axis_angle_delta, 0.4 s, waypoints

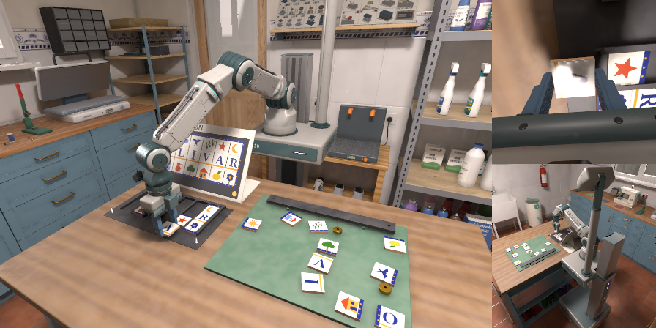R 708 -95 35, 0 0 -100, -100 -2 0, 49. Base. Camera 1148 423 531, -79 -44 -43, -47 88 -3

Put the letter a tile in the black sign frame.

position: -0.2 0.0 -1.9; gripper: 3.9
base: 0.0 0.0 0.0
